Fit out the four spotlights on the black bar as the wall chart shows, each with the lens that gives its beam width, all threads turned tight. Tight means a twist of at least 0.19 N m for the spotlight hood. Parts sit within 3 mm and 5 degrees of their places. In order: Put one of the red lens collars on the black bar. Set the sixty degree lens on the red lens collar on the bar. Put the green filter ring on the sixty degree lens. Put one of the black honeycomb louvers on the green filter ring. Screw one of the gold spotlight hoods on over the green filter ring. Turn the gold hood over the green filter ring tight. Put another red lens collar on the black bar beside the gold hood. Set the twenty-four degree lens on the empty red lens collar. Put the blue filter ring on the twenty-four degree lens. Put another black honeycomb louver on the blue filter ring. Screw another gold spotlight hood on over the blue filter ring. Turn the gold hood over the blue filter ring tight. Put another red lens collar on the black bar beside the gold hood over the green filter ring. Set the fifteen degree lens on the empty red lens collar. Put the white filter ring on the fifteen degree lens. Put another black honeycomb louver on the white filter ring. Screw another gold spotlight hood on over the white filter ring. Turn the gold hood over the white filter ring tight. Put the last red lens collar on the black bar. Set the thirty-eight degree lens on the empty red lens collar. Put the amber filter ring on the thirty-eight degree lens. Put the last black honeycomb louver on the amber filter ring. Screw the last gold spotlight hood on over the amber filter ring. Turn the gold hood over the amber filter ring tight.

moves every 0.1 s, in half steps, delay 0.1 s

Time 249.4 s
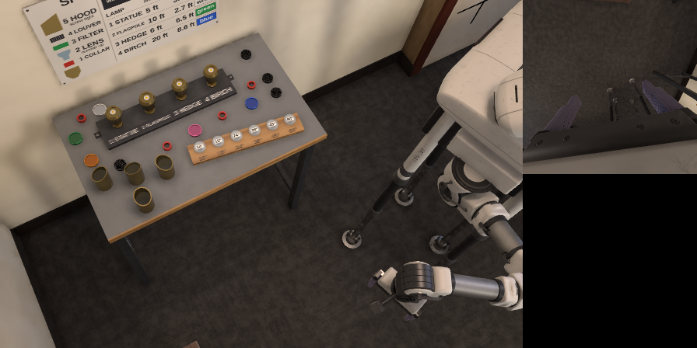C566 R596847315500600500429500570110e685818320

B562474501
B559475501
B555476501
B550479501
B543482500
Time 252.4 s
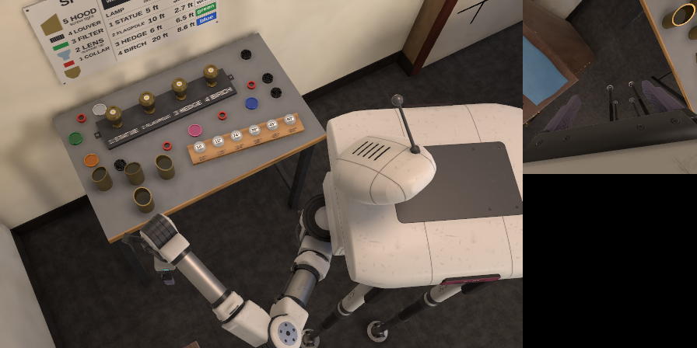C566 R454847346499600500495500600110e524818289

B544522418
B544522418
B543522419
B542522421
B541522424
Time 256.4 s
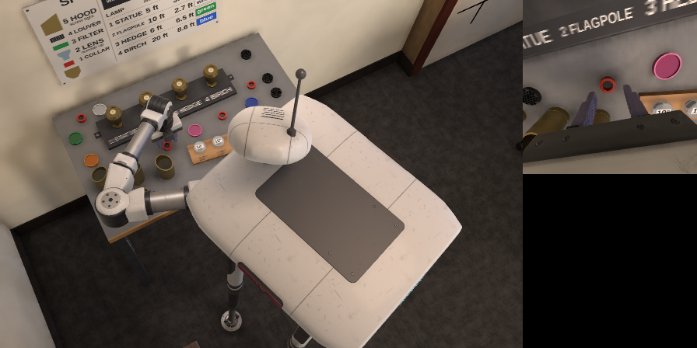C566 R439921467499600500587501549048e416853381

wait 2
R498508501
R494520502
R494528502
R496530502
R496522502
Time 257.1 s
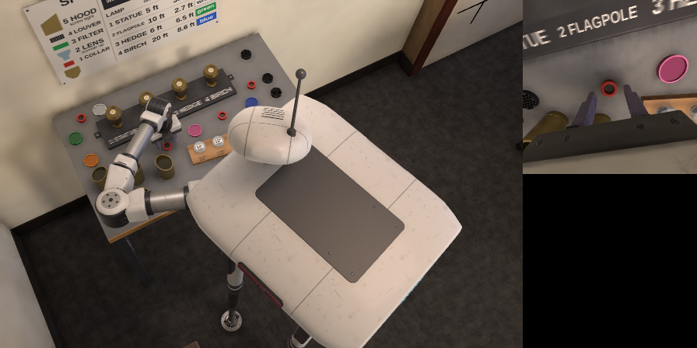C566 R438925468500600500587501549048e416855381

R498514501502500499476
R500506500
hold
R500502500
hold
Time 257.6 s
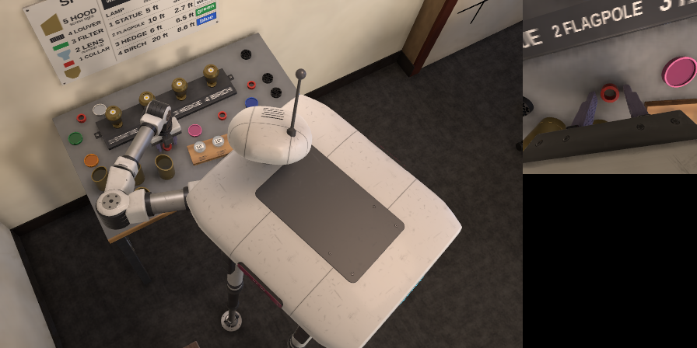C566 R438928468500600501587500549048e417856381

R500500500
hold
hold
hold
R500488500
R500472500
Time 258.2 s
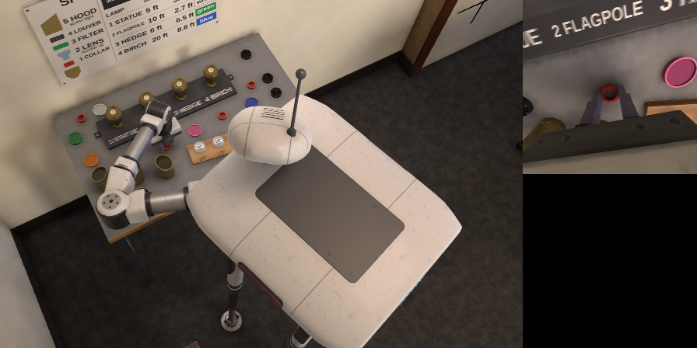C566 R438928468500600501587500549030e417856381

R500448504e500480504
R502428514
R508416540
R517416567497502499500
R522432590
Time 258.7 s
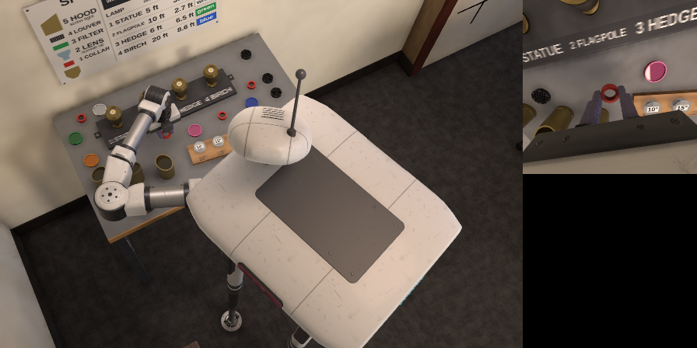C566 R438913472500600501587500549030e416849384

R524448605
R523458609
R523462609503502501500
R524466605
R523472597
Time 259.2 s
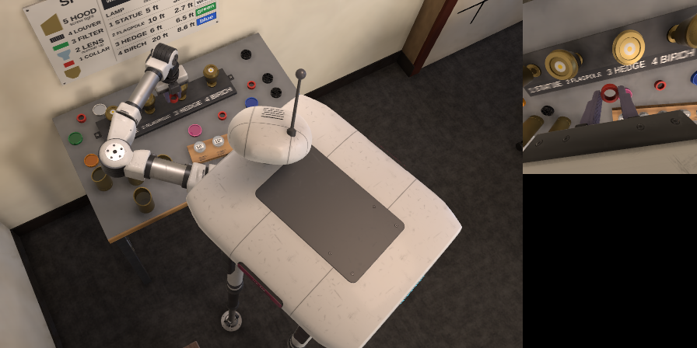C566 R445898502500600500588500548030e417842414

R517490577
R513508557
R506518530
R502520510
hold
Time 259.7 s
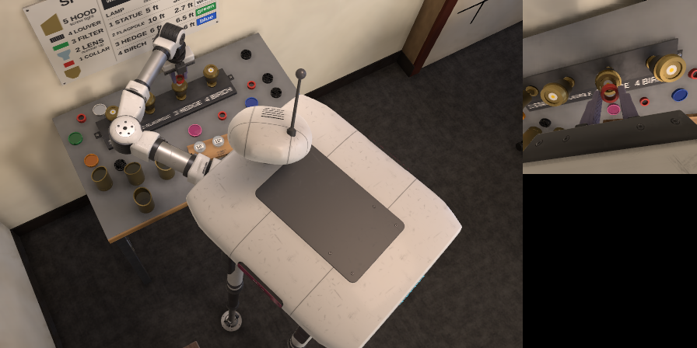C566 R449897518500600500588500548030e422841431

R500504500
hold
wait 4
R496508502
R493516503
R494520502
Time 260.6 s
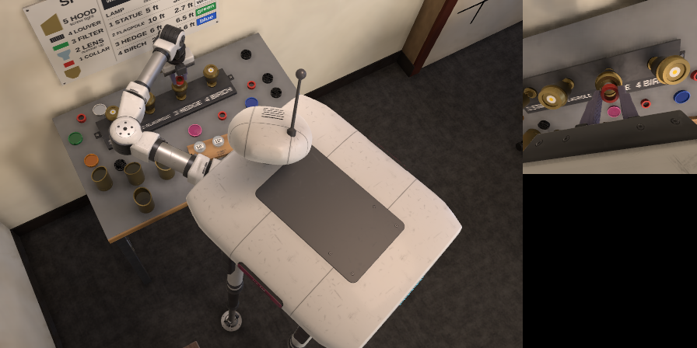C566 R448900518500600500588500548030e422842431

R498520501
R500514500
R500508500
R500504500
hold
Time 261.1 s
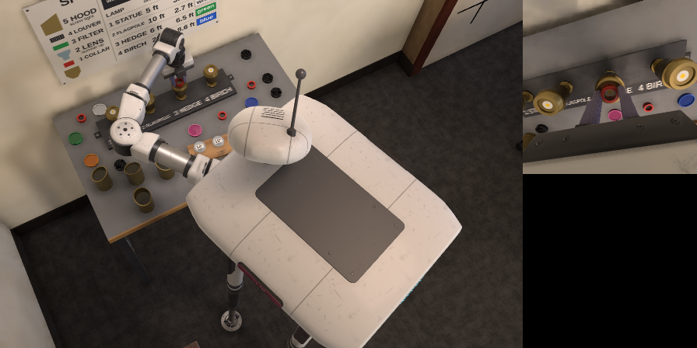C566 R448903518500600501588500548030e422844432

hold
hold
hold
R500502500498500501513
hold
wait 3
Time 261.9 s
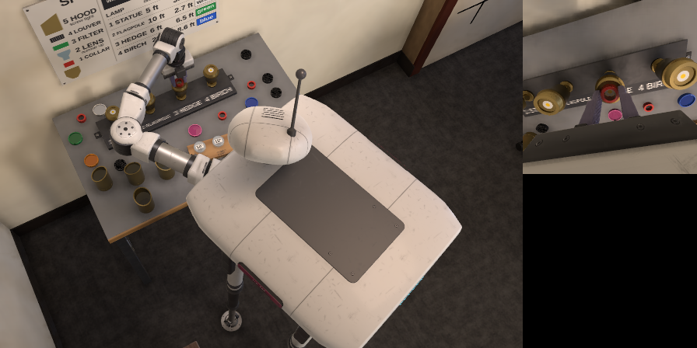C566 R448903518500600500588500548031e422844432

hold
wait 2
R500486500500500500512
R502470499
R517452495
R541442490
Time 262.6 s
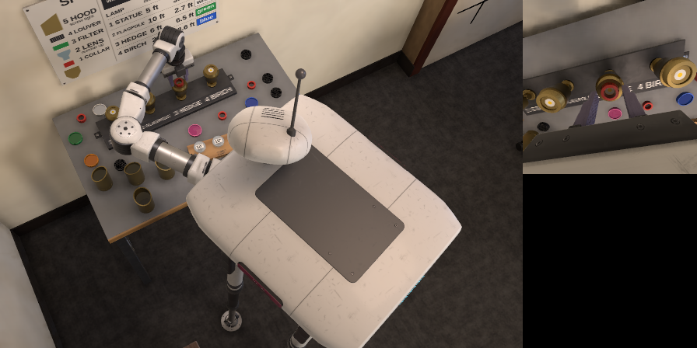C566 R448900518500600500588500548044e422843432

R575462482500502500500
R603494473
R617516469
R619524468
R619528468
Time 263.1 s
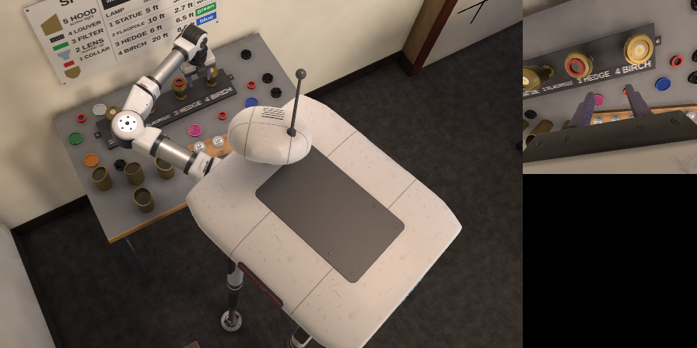C566 R469894513500600500588500547055e424838435

R617528469e524512548
R617526469e528514553
R618526471
R618528471500502500500
R617528469
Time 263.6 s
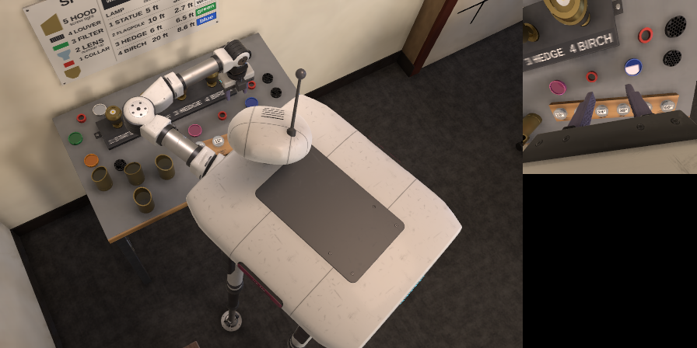C566 R501902505500600500588500547055e431840449

R617526469
R615526470
R610526472
R601526473
R584526478499502498500
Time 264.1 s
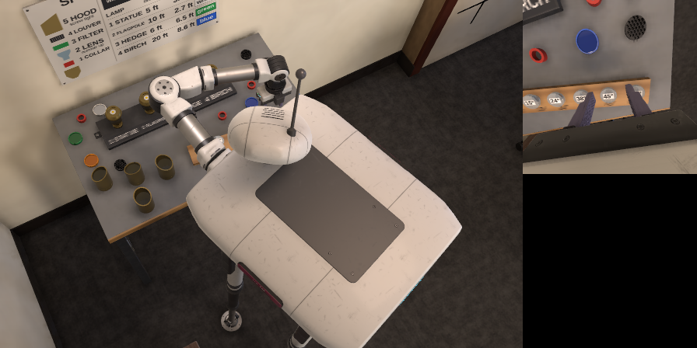C566 R530908498499600500589501546055e448842468

R563524485
R535522490
R515518494
R504510498
hold
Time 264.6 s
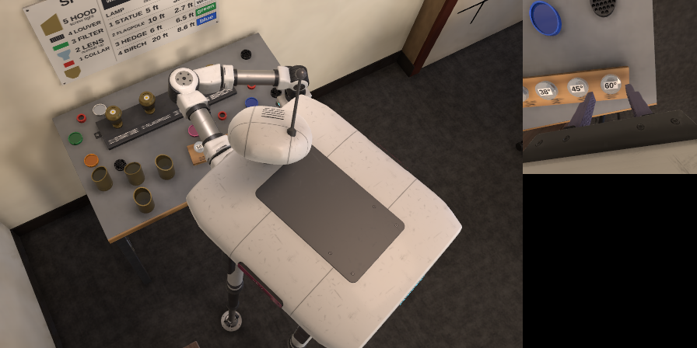C566 R547915493500600500589500545055e460846476

hold
R500500500
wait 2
R499510503
R500520506
R500528506
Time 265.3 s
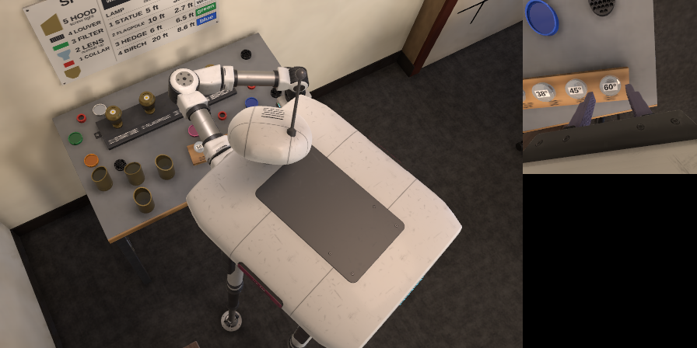C566 R547917494500600500589500545055e460846476

R500530504
R501524502
R500514500500500500479
R500506500
R500504500
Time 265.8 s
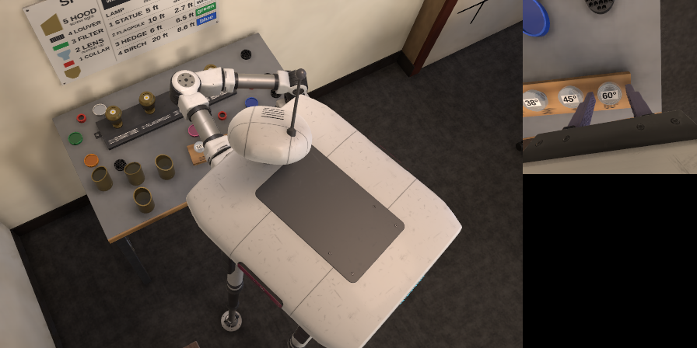C566 R547923494500600499589500545055e460849476

hold
hold
hold
hold
R500488500
R498470501500500500504
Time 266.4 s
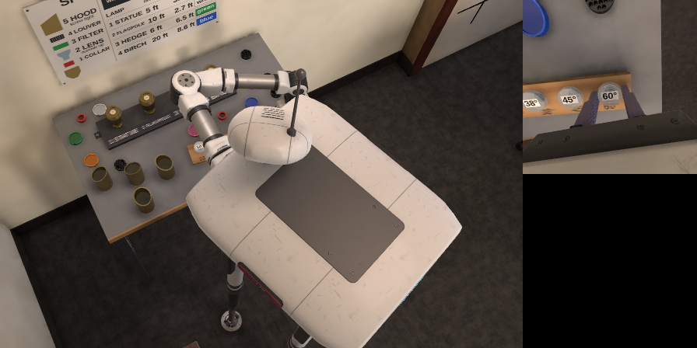C566 R547923494500600500589500545041e460850476

R489444505e485478491
R474424506
R441426515
R410438522
R390458526500498500500
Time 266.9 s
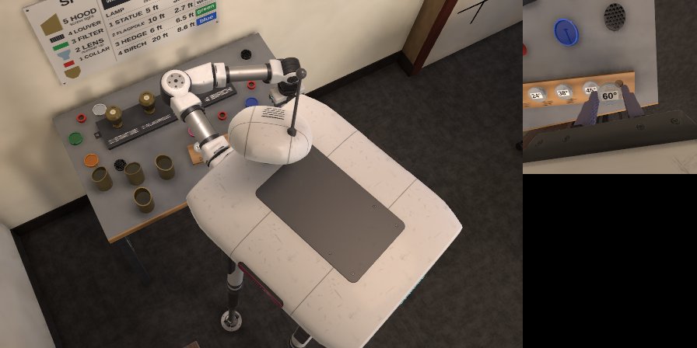C566 R538907497500600500589500545041e454843472

R382472529
R378478531
R378480531
R380480530
R380478530
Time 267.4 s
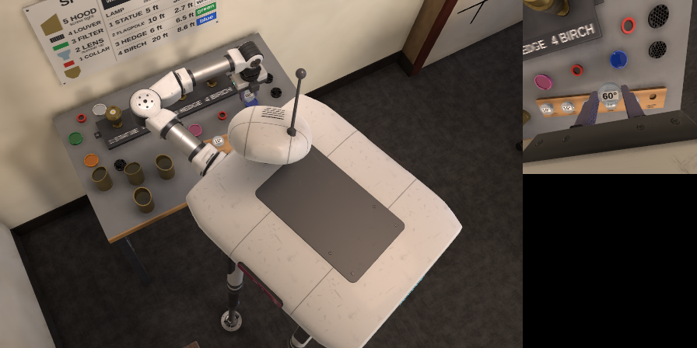C566 R506899504500600500589500546041e434839453

R378478531500498500500
R378480531
R378480531
R381480532
R387480529
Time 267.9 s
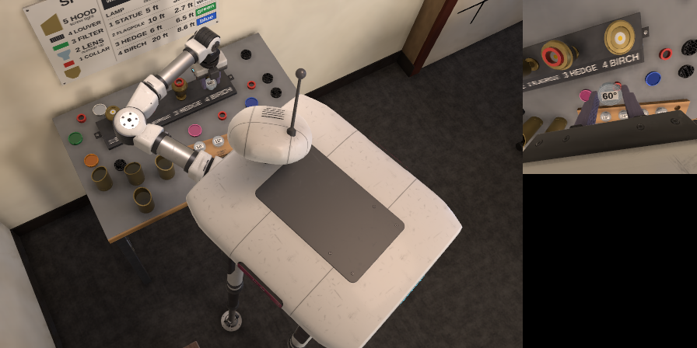C566 R476894511501600500588499547041e425839437

R394484526501498502500
R411490521
R431498517
R459508510
R481514506
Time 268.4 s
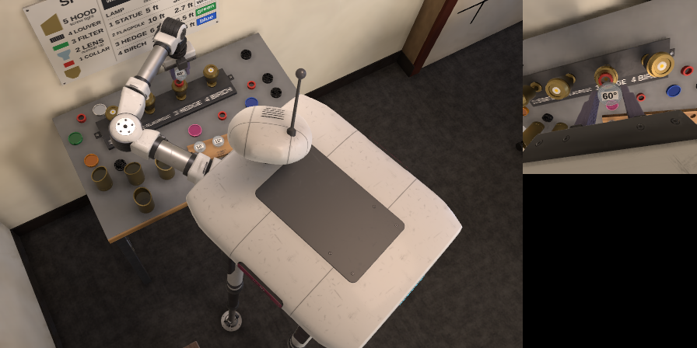C566 R449891518500600500588500547041e423838432

R494510502
hold
hold
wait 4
R500512500
R500524500
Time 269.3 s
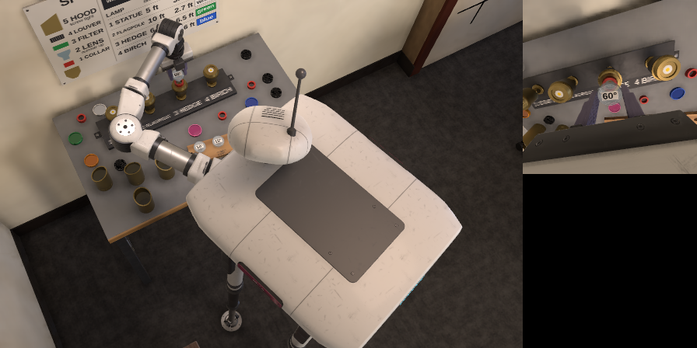C566 R448893518500600500588500547041e422839432

R502528499
R500526500
R500518500
R500512500
hold
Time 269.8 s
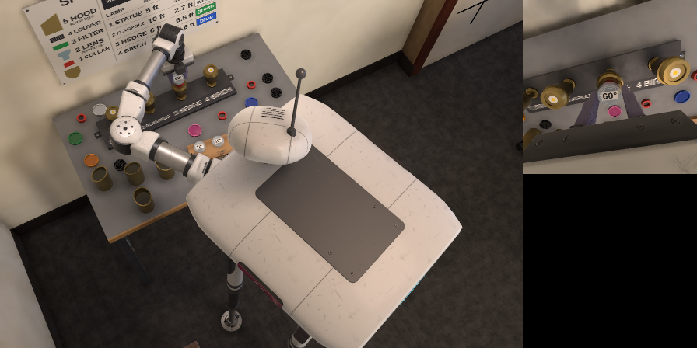C566 R448899518500600500588500547041e422842432

hold
hold
hold
hold
R500504500500500500512
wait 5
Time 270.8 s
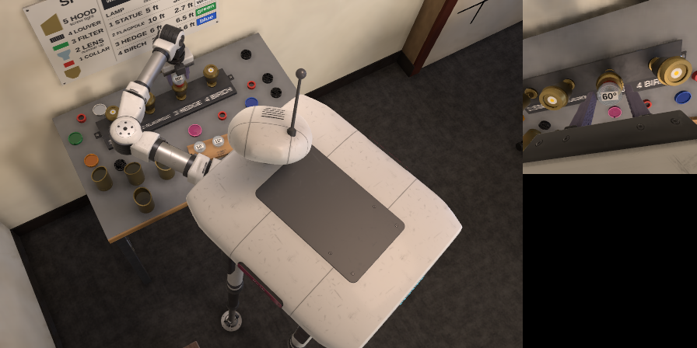C566 R448900518500600500588500547053e422843432

hold
hold
R500486500500500500512
R497468499
R492444497500498500500
R478428489500496500500e499472487
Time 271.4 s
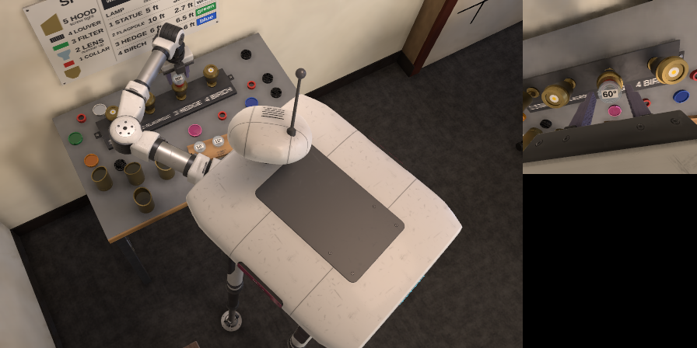C566 R448896518500600500588500547053e422841432

R444440473500490500500
R410468459500486500500
R393498451500482500500
R390518448500482500500
R390528448500482500500
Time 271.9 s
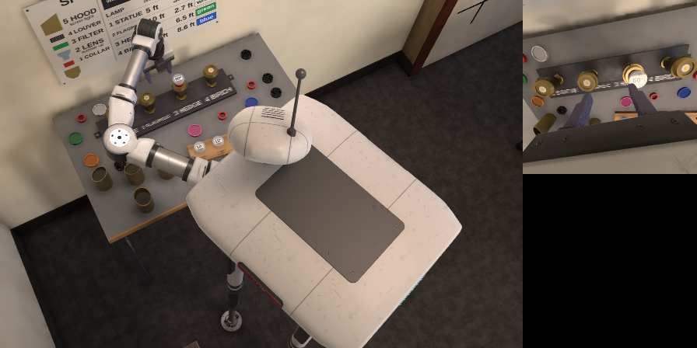C566 R430885510500600500583500556065e419837421

R390528448500482500500
R390526448498482501500
R390528448498482501500
R388528449500482500500
R388528449500480500500
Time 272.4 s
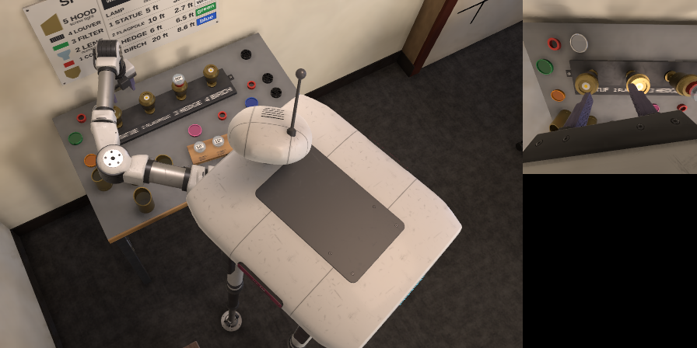C566 R401892495500600500572500569065e416841407

R390526448501480502500
R391528450501482502500
R391532450501482502500
R396542452500484500500
R417560461498486501500
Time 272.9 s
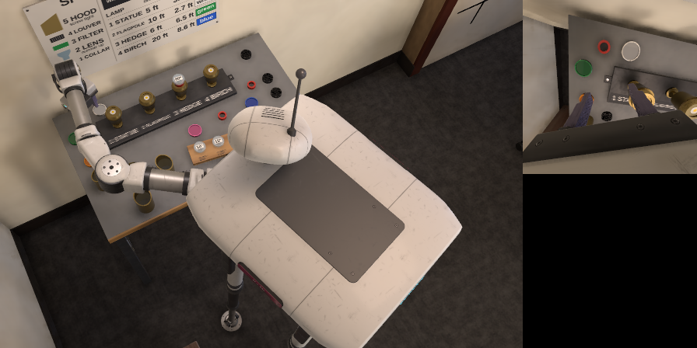C566 R371900481501600500559499581065e415846403

R441578472499490503500
R469580487
R488568496501498502500
R498548501
R501528502
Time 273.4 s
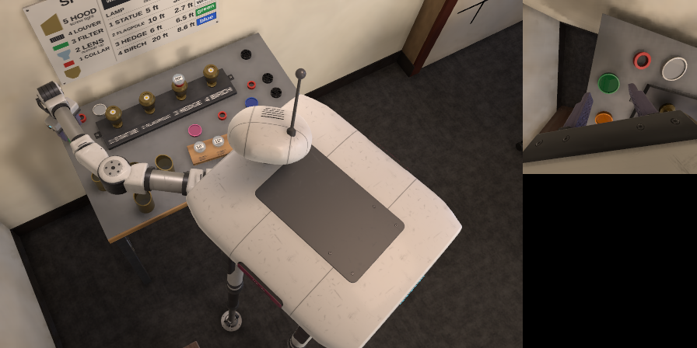C566 R357917474500600500552500585065e415855406

R500514500
R500504500
hold
hold
hold
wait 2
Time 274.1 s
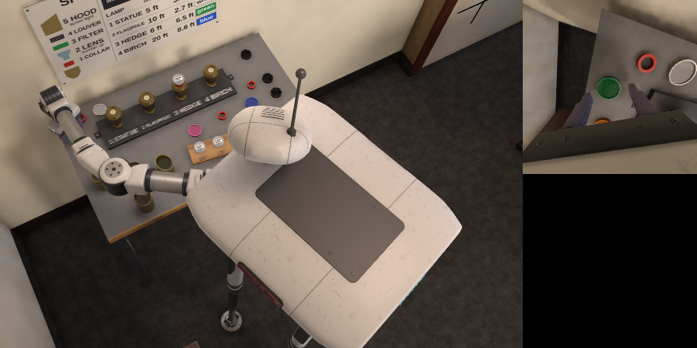C566 R357923474500600500552500585065e415857406

R499500503
hold
R501500502
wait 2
R501508497
R500516496
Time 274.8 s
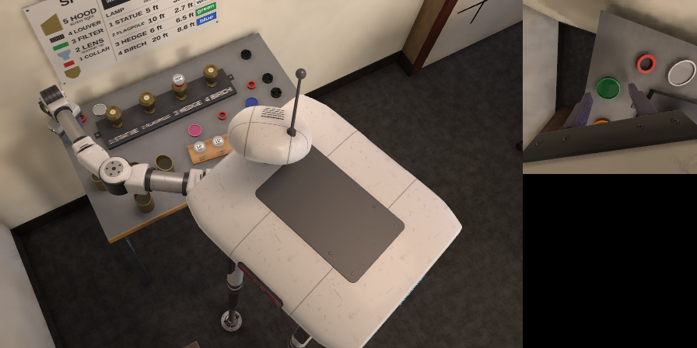C566 R357922475500600500552500585065e415857407

R500524496
R500526496
R501522497
R502512499500500500476
R500506500
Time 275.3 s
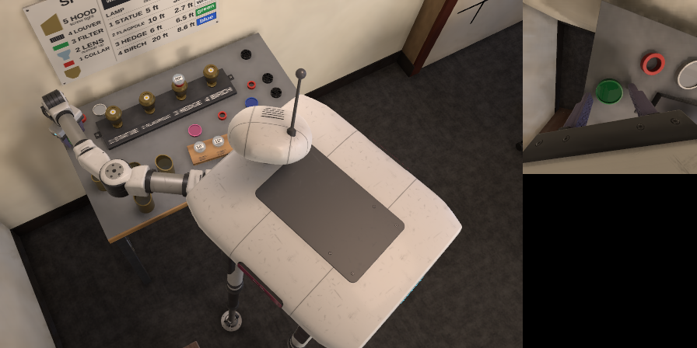C566 R357928474500600500552500585065e416860406

hold
hold
hold
hold
hold
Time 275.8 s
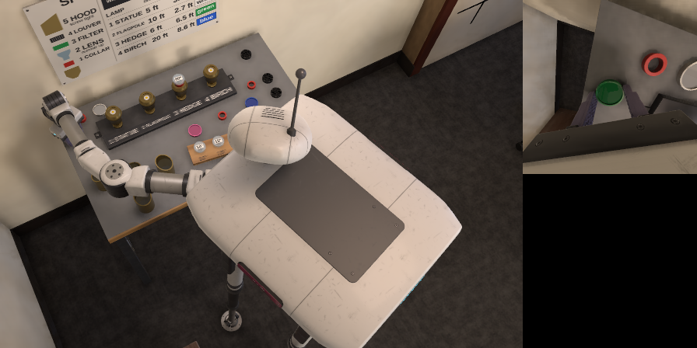C566 R357929474500600500552500585048e416860406

hold
hold
R500488500500500500504
R500470500
R500442500
R503420501
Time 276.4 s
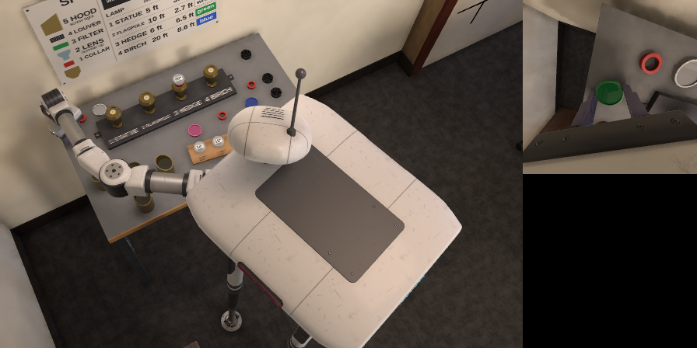C566 R357924474500600500552500585048e415858406

R516402508500502500500
R535396518499506498500
R564416530499510498500
R589444543500514500500
R605468550500516500500e499488498
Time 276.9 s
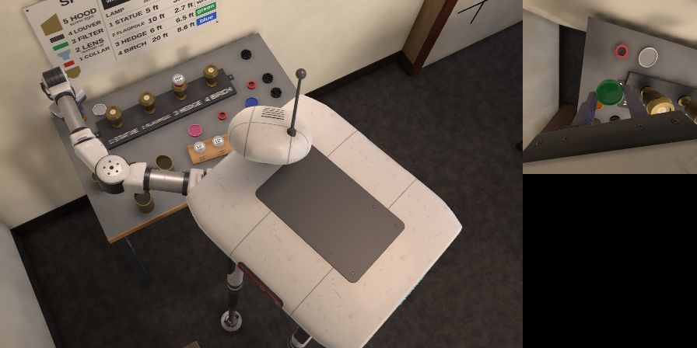C566 R367901479500600500557500582048e415846403

R610480552499518498500
R613486553499518498500
R613484553499518498500
R611484554499518498500
R611484554500518500500
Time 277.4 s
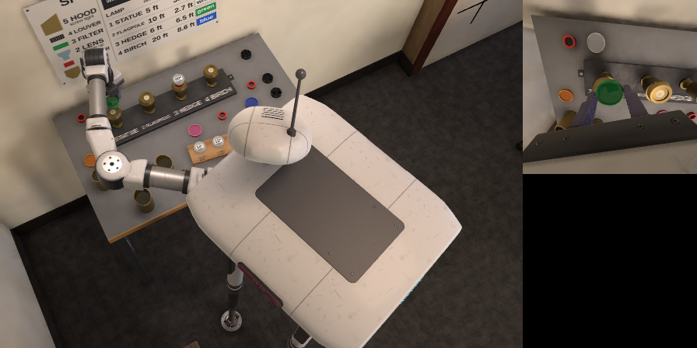C566 R397895493500600500570500572048e416843405

R611484554500518500500
R611482554501518497500
R611484554501518497500
R608484553500518500500
R605486550500518500500
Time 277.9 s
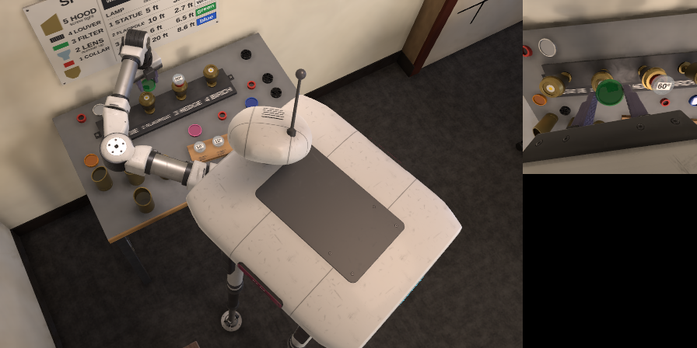C566 R427891508500600500581500559048e418840417

R596492545500516500500
R575506536500512500500
R555518527500508500500
R529524514501506497500
R510520504
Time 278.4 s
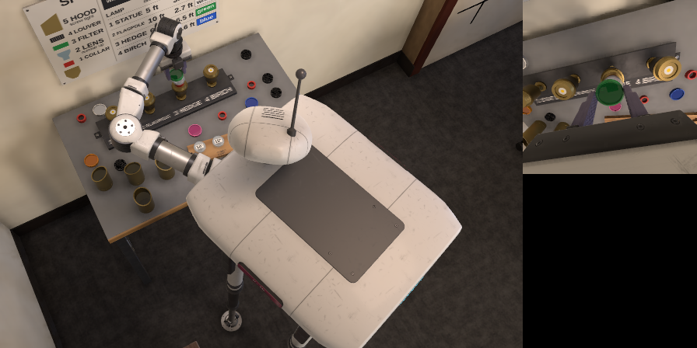C566 R447892518499600500587501549048e422839431

R500512500
hold
hold
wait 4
R500508500
R500516500
